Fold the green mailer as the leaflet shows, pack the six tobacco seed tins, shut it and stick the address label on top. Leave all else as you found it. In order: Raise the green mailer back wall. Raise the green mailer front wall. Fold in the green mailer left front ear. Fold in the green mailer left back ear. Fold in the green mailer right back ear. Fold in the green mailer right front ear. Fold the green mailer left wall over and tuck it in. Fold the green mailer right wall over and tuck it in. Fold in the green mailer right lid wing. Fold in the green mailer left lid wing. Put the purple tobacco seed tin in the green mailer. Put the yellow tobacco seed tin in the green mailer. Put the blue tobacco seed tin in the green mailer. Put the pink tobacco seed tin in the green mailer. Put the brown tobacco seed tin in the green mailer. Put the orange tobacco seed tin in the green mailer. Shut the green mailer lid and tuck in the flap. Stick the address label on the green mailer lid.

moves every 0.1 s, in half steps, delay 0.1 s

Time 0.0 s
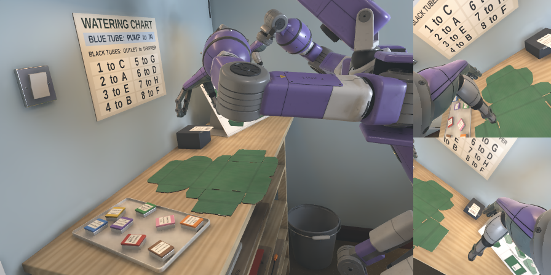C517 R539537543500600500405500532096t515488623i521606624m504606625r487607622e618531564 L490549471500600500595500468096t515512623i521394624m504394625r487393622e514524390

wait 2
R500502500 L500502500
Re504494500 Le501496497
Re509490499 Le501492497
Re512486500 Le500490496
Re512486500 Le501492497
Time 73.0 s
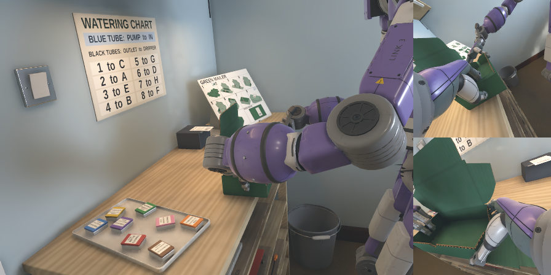C517 R534599485468557424408500539096t511481618i520619615m504618619r487613618e643560493 L518597435510595529468531410004t516462623i525443625m507442624r490458558e557540357

Lt504470485
L502502504494500502500t502475488i496513494m498512493r500499499e493492499
L502506506485500506500t502480492i497511496m498510495r500500499
Ri500494502 L503508507480500508500t502484494i498509496m499508496
Rt502511503 L505510507477502507500t502486495i498508497m500507497
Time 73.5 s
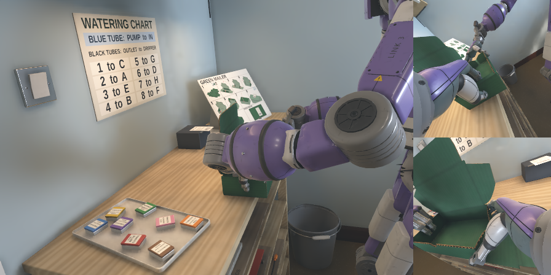C517 R534598485468557424408500539096t511481618i520619615m504618619r487613619e643560493 L518598435508597522467523409004t515462623i523443625m505443624r490457556e556538357

L502514506484500504500t502487495i499507497m500505497
L503520503494500502500t501488496i499506498m500504498
Ri501494503m500494502 L503522501498500501500t501488496i499505498
Rt503510504 L503526501m500502500
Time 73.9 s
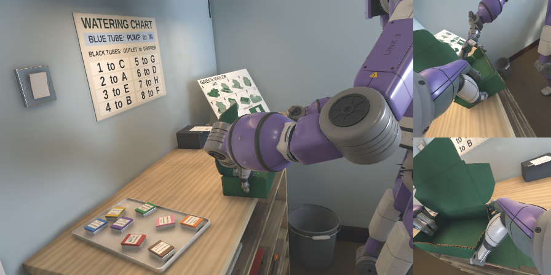C517 R534599485467557424408500539096t512482618i520618615m504618619r487614618e643560493 L518598435504599514466515407005t515463623i523444624m506443623r490457556e555538358

L503528501
L503532501
L503534501t501488496
Ri500493503
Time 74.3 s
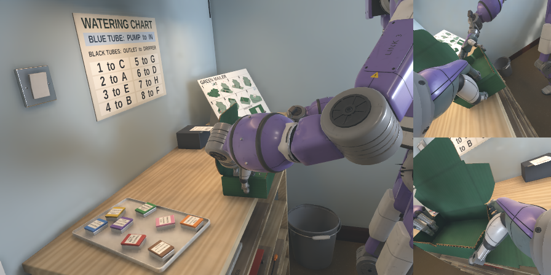C517 R534598485467557424408500539096t513482619i521619615m504618619r488614618e643560493 L518599436503599514466515407005t516464623i523444624m506443623r490457555e555538358

Lt501488496r500500501
Rt502511503m499493501
Rt502510504i500495502m499494501r500501499 L504532498
Rt501508504 L503526497
Rm500495501r500501499 L502518495498500494500
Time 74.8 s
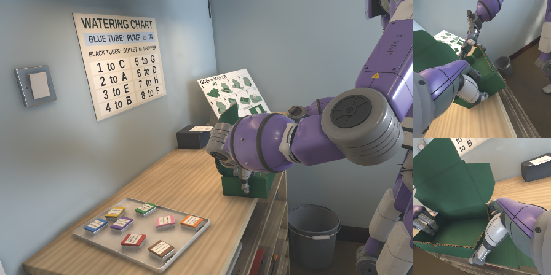C517 R534599485468557424408500539096t512481619i520619615m504618619r487614618e643560493 L518599436502599515466514407005t516464623i523445624m506444623r490456555e555538357

R497500497 L500508496500500494500
R496500495t502509503m500495500 L500502496
Ri500496501m499496500 L500500496t501489497
Rt501510503 L501500497500500496500
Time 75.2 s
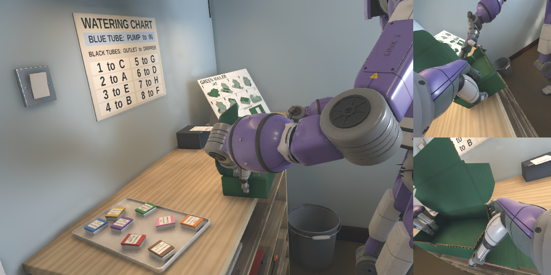C517 R534599484468557424408500539096t513480619i521618615m504618618r487615617e643560493 L517598435504599515466515407006t515464623i523444624m506443624r490456556e555538357

Rt499510503i499497501 L500506500
L501512502
Rt499509503i500498502 L500518500
Rt499508503m500496502 L502522499
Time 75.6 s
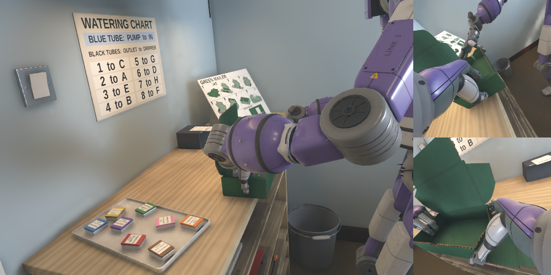C517 R534598484468556424408500539096t512482619i520619614m503618618r487615617e643560493 L517599435505599515466516407006t516464624i523444624m506443623r490456555e555538358

L502528499
Rm500496502 L502534499
Rt499508502 L502534499
hold
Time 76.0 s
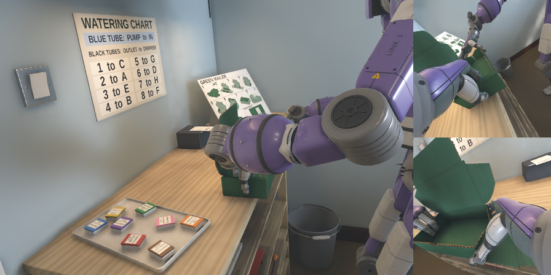C517 R534598484468556424408500539096t511482619i520620614m503619618r487615617e643560493 L517599435503599516465516408006t516464624i523444624m506444623r490456555e555538358

Rt498507501 Lt500488496i500504499
Rt498506501m500495501
Rt498505501i500497501m501496500r500501500 Lt500486495
Rt498503500i501497500m501497500r500502499 L501526497500498494500t502477491i498509497m500506497r500501502
Rt498502500i501498500 L500516496503498492500t502472488i497511496m499508496
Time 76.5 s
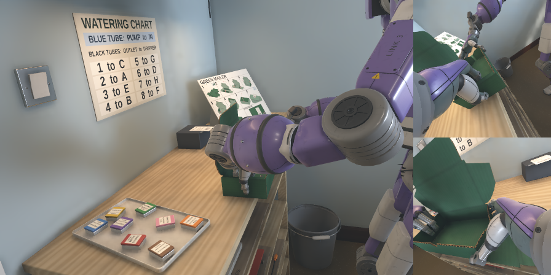C517 R534599484468556424408500539096t511483618i520620614m504619618r487616617e643560493 L517599435503599517465517408005t516464623i524445624m506444623r490456555e555538357

R499500503t497502500 L500508496507498491500i497512495m499509496r500501501
Rm500498500 L500500496507500491500t503472488
Rm499498500 L501498497
Rt498503500i499499500 L499498498r500500499
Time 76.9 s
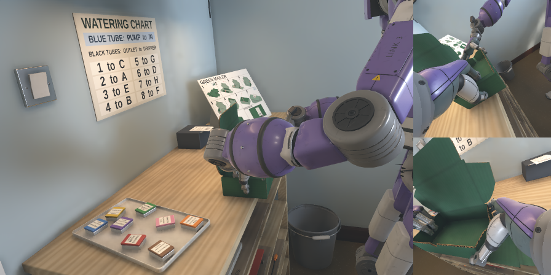C517 R534599484468557424408500539096t511482617i521620613m505619617r487617616e643560493 L517598435506598521466522409004t516463624i522444625m505443624r490457557e556539357

L499504498499498498500i498514494m500510494
L500512500497498499500
Rt498504501i500500501m500498501 L500518500494498500500
Rm500498501 L500524500491498499500
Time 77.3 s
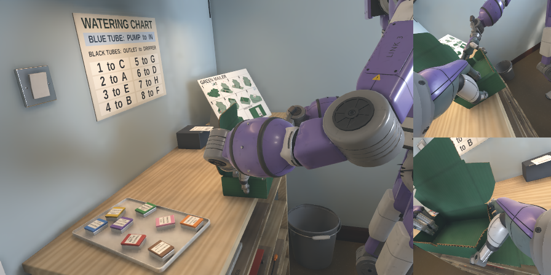C517 R534598484468557424408500539096t511483617i520621613m504620617r487617616e643560493 L517599435505598519466520408004t516462624i522444625m506443624r489456556e556539357

R499502503 L502526499487500501500
L503528501483500500500
L503530501479498502500
Rt499504502 L503530501479498502500
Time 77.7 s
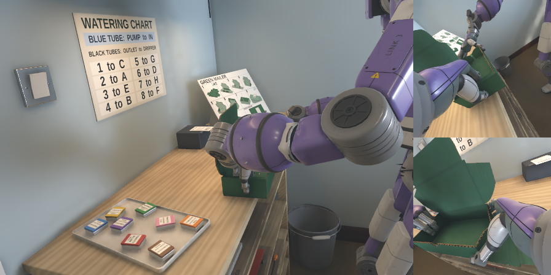C517 R534599484468557424408500539096t511483617i520622613m504621617r487617616e643560493 L517599435500600509466509406004t516462624i522444625m506444623r490457554e555538358

L502530499485500500500
Ri500498501
hold
Rt499505501
Lt502475488i499512495m499508497
Rt499504501i500497501 L501524497498500496500t501480491i499509496m500506498
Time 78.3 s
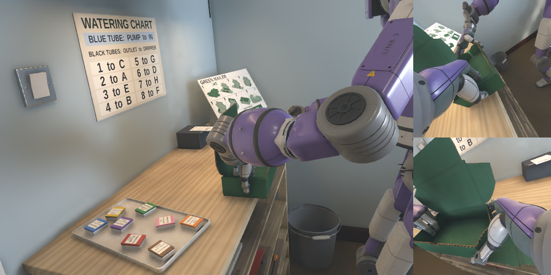C517 R534599484468557424408500539096t511483617i520622613m504621617r487617616e643560493 L517599435500600505466505406004t516462624i523444625m506444623r490457554e554537358

L501520497502500495500t501483493i499507497m500504499
Rt500504501 L500516496504498494500t501485495i499506498m500503499
R499500503 L502512495504498494500t500487495i499505498m500502499
L503506497504500494500t500488496
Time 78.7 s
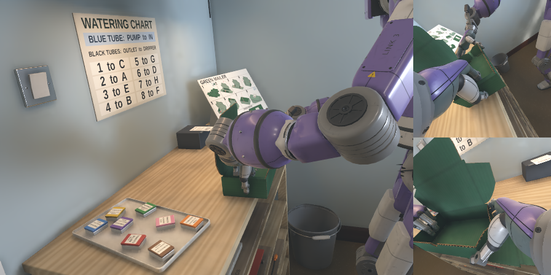C517 R534599484468557424408500539096t511483617i520620613m504620617r487617616e643560493 L517599435501600509466509406005t516463623i523444625m506443623r490456555e554538358

Ri500499501 L501504497506500493500t500489496i499505498m500502499
L501502497t501490497
Rt500505502 Li500505499
Ri499498501m499498501 Lt501490497m500502500
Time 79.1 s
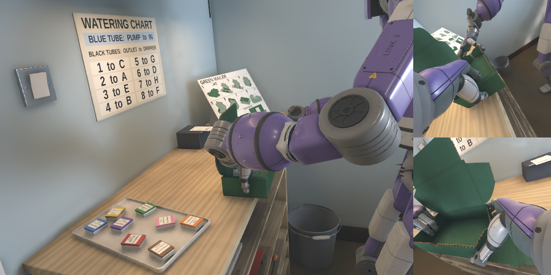C517 R534598484468557424408500539096t512483617i520621613m504620618r487617616e643560493 L517599435504599511467512407006t516463624i524443625m506442624r490456556e555538357

Lt501491497
Rt499505501i499499500m499499500 Li499505498
R500502500t497505501i499501499m499501499r500502499 L501502497502500499500t501490497i499506498m499504499
Rt498505501i500502498m499501498 L501502497506500498500
R497502499t498505501m500501498
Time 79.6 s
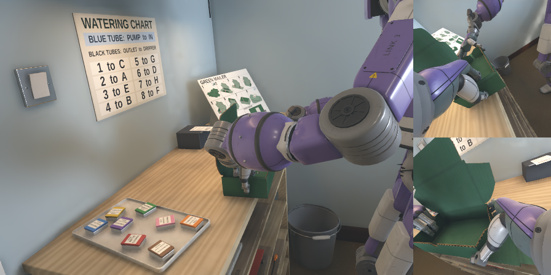C517 R534598484468557424408500539096t510484617i520623612m503622616r487618616e643560493 L517598435504599513466514407005t516463624i524443625m506443624r490456556e555538357

Ri500501499 L502500499505500496500
hold
hold
Rt501503501
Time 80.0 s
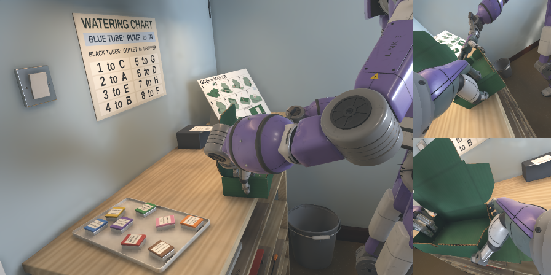C517 R534599484468557424408500539096t510486617i520624610m504623615r487619615e642560493 L518598435505599515467516407006t516464624i524443625m506443624r490456556e555538357

Ri500499500
Rm501499501
Rt501502501
Rt502502501i500499501
hold
Rt502501500
R501500497m500498501
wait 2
R499502498t501499500 L502500499498492501500t500491497m500502499
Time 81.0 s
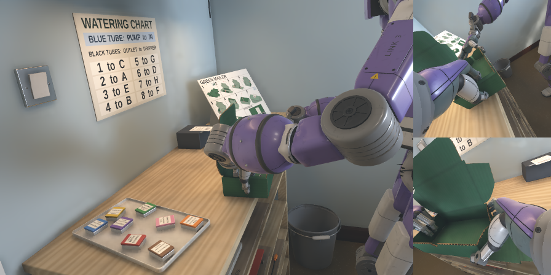C517 R534598484468557424408500539096t512485617i520624611m504623616r487619615e643560493 L518598435505599515467516407005t516464624i524443625m506443624r490456556e555538357

R497502497t503490494i501503498m501507494r500507494 L502500499496486502500t500496499i499502499m500501499
R497500497t504488492i501505497m501508492r500512489 L502500499496490502500t500501500i500499500m500499500
R496500500t505486492i501506497m500508492r500510491 Li500498500m500499500
Rt510485492m500503497r500506494 L499502498500498500500t500502500i500498500m500499500
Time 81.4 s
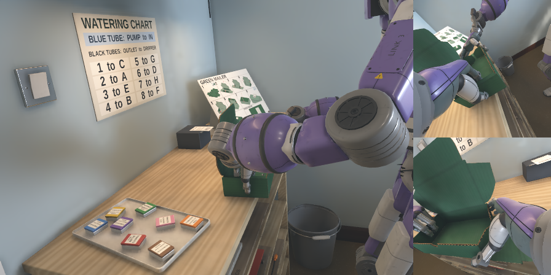C517 R533599484468557424408500539096t505479615i521627609m505629609r487627608e642560493 L518598435504599513473514405008t516465624i524442625m506442624r490456556e556538355

Rt509488492i500501499 Lt500501500i500498500m500498500
Rt505495494 Lt501500499i500498500
Rt503497496 Lm500498500
Lt501499499
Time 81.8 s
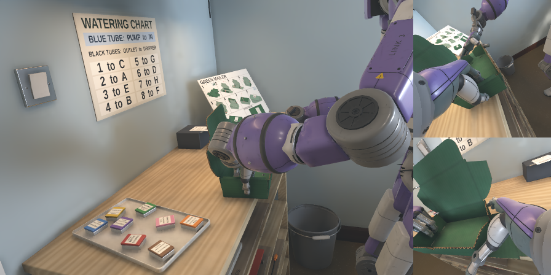C517 R533599484468557424408500539096t515464606i521630607m504631608r487631604e642560493 L518598435503599514473514405015t516469624i524439625m506439625r490456556e557538355

Rt502498498
Lt501498500
Lt501497500m500501500
Rt500499500 Lt499500500m500499501r500501502
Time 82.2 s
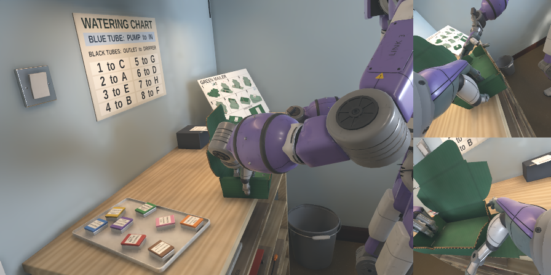C517 R533599484468557424408500539096t516463605i521630607m504631608r487631604e642560493 L518598435504599514473514405016t516469624i524439625m506438625r490456556e557538355

R499500503t499500501 L500500500502498499500t499492498i499505499m500502499r500503510
R497500508t499501501 L500500496504496498500t501477492i498512496m500510496r500503507
R494500511t499501501 L500500494506494500500t504464483i497519493m499517492r500501502e504498488
R494500511 L500502494507494497500t505463481i497519492m499516492r500499497
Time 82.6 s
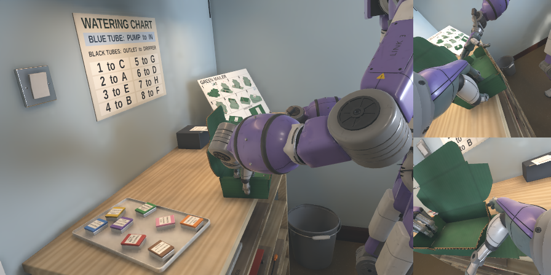C517 R532599485468557424408500539096t515463606i521630607m504631608r487631604e641560494 L518598434503599516475516404008t516465623i523442625m506441624r490459562e557538354

R495500509 L500502496509494496500t505464481i497518492m499515493
L500500494509492496500r500499498
Lr500499498
Lt505465481r500499498
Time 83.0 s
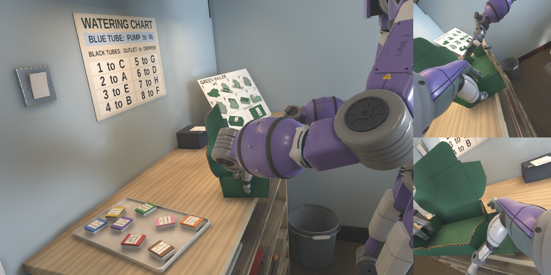C517 R531598486468557424408500539096t515464606i521630607m504631608r488631604e640560495 L518598433504598521480522404003t516463623i527445624m503444623r489457559e559538352

R506500498500504500500 L498502501500502500500r500500498
R513500495500510500500 L494502502497510499500
R519500492500514500500 L493500503494514500500
R520500492500516500500e536500483 L490500502492514501500i493516492m503514492r500500498
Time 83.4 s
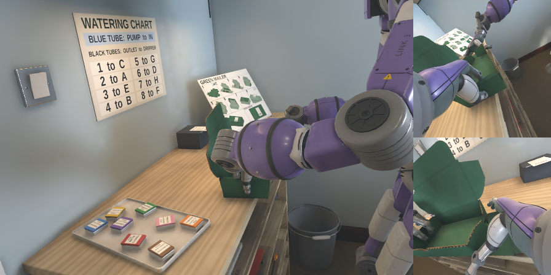C517 R534598486463557426411500545096t515464606i521630607m504631608r487631604e644561491 L517598434505598519475520405003t516463623i527445624m502444623r489457557e557538354

R515500494500512500500e527498493 L493502503494510502500
L496502502498506501500
L500500500i497518491m496513493
hold
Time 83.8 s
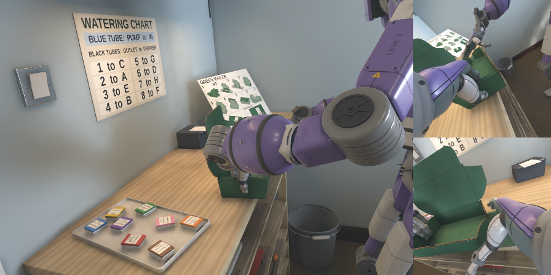C517 R536598485459557428413500550096t515464606i521630607m504631608r487631604e648560491 L516598434505599516469517406003t517462623i522444624m509444623r489456556e555538356

hold
hold
Li503522491
Lt502468482i503522490
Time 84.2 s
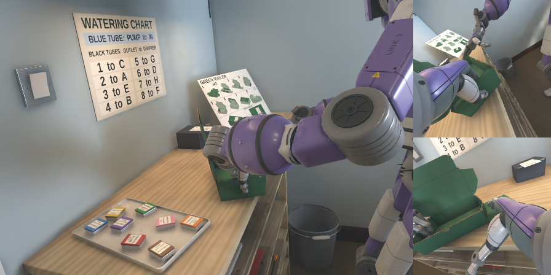C517 R535598485459557428413500549096t515464606i521630607m504631608r487631604e648560491 L516598434505599516470517406002t518460622i518441625m504446623r489457556e555538356

R500498500
hold
Lt500468482i494519491
hold
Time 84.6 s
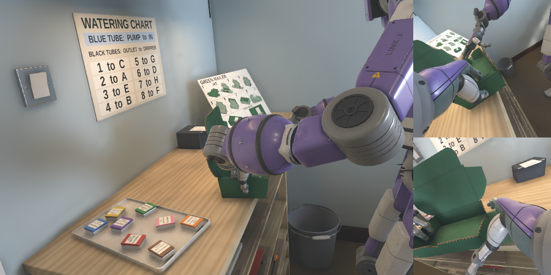C517 R535598485459557428413500549096t515464606i521630607m504631608r487631604e648560491 L516598434505599516470517406003t518461623i526443625m504444623r489457556e555538356

Lt499471485i494517493m501512494
L500502500498498501500t498476488i495514494m501509495
L500504500t498480491i496512495m501507496
L503506501496498500500t498483493i498511495m500506497
L503506501496498500500t498485495m500505498
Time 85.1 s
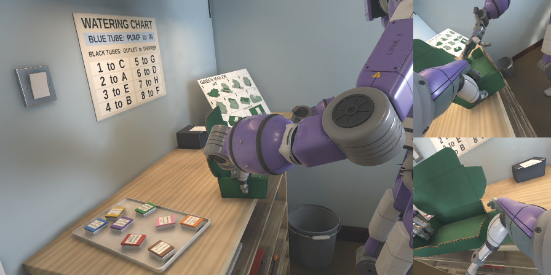C517 R535598485459557428413500549096t515464606i521630607m504631608r487631604e648560491 L516598434504599516471516406004t517462623i523443625m506443623r489456555e555538356

L502510499t497487495i499510496m500504498
L502516499t497487495i499509497m500504499
L502520499t497488495i499508497m500503499
L502524499497500499500t497488496
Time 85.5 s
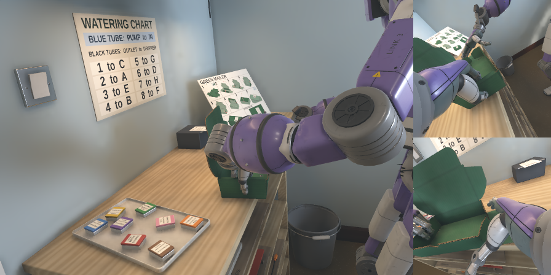C517 R536598485459557428413500549096t515464606i521630607m504631608r487631604e648560491 L516599434503599515471515405005t517463623i524443625m506443624r489456555e555538356

L501530497t500488496i499506498
L501532497
L501534497
R496500502
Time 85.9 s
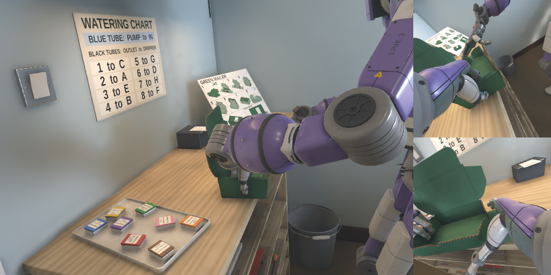C517 R536598485459557428413500549096t515464606i521630607m504631608r487631604e648560491 L516599434502599515471515405005t518463623i524443625m506443623r489456554e556538356

Lt499488496
hold
hold
L503534497496500495500
L501536497494500496500
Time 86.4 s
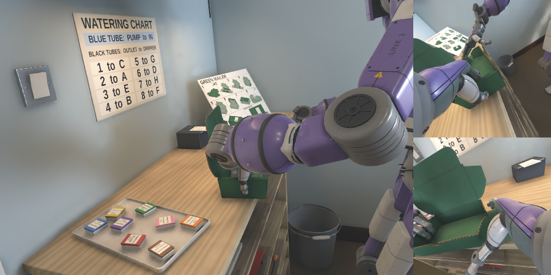C517 R536598485459557428413500549096t515464606i521630607m504631608r487631604e648560491 L516599434501599515471514405005t518463623i524443625m506443623r489456554e556538356

L501538497491498495500
L501540497491498495500
L501542497491500495500
L503542497491500495500
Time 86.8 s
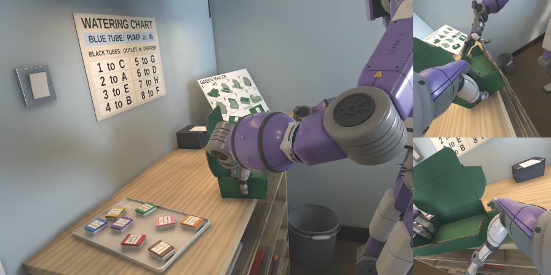C517 R536598485459557428413500549096t515464606i521630607m504631608r487631604e648560491 L516599434500599511471511405005t518463623i524444625m506444623r489457553e555537356

hold
L502542495
hold
hold
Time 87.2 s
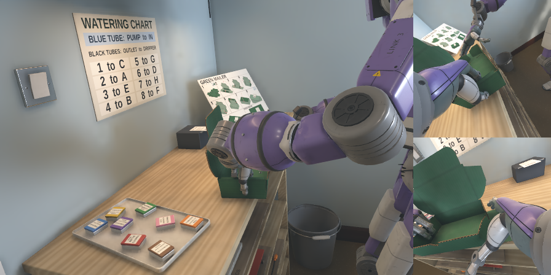C517 R536598485459557428413500549096t515464606i521630607m504631608r487631604e648560491 L516599434499599511471510405005t518463623i524444625m506444623r490457553e555537356

R483500505499490498500 L502530495497498493500t499489496i499505498
R469500508498480496500 L502520495501498491500t498491497i499504498m500501499
R464500512498476496500 L503510497503498490500t498492498i499504499m500501500
R469500508498478496500 L501500497503496492500t498493498
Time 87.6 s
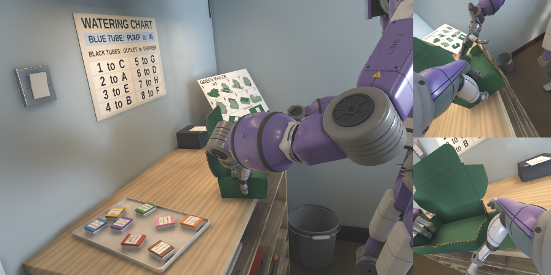C517 R532598486469557424408502539096t515464606i521630607m504631608r487631604e641560497 L516599434501599512472512405006t517463623i524443625m506443624r489457554e555538355

R470500501498478496500 L502500499t499494498i499504499m500501500
R474502493498478496500
R486504493499486498500 L502502499
Lm500502499
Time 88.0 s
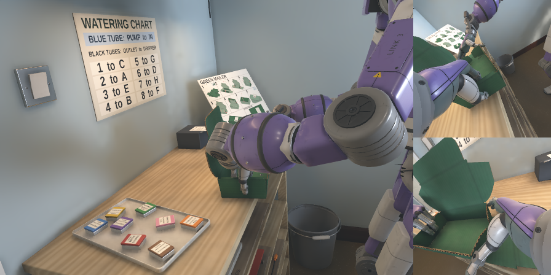C517 R527598485481556420403504525096t515464606i521630607m504631608r487631604e631558502 L516599434503599513474513404006t517463623i523443625m506442624r489456555e556538355

R501502497 Lt500494499
hold
hold
hold
R501506497t501500499 L503504501
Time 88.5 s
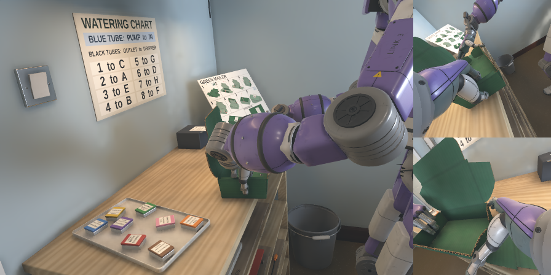C517 R527598485481556420403504525096t515464606i521630607m504631608r487631604e631558502 L516598434503599513474513404006t517463624i523443625m506443624r489456555e556537355

hold
hold
Rt501501501
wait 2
Rt500506506i500495505m500494505r500494505
R499502498t500512510i500489509m500489509r500489510
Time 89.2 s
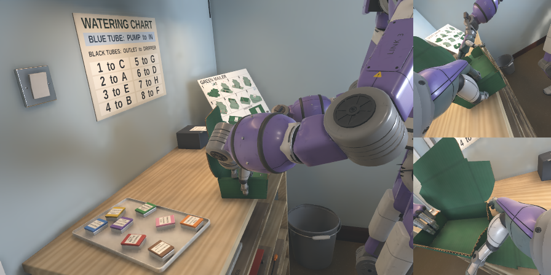C517 R527599485481556419403504525096t515464606i521629608m504629609r487630605e630558502 L516599434503599513474513404006t517464624i523443625m506443624r489456555e556538355

R497500499t500512510i500489509m500489509r500489509
R497500497i500499501m500495504r500495504
Rt501500500i500497501m500501499r500495503 L501504502
Rt501500499i500495502m500500499
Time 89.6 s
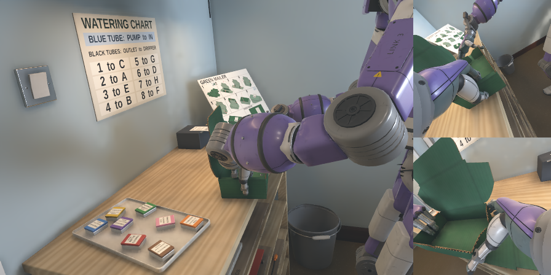C517 R527598485481556419403504525096t514471613i521623613m504621616r487620614e630558502 L516599434503599513474513404006t517464624i523443625m506443624r489456555e556538355

Ri500493504m500498501r500496503
Rt501503502i501494504
Rt501504503i501495503
Rt501505503r500499501
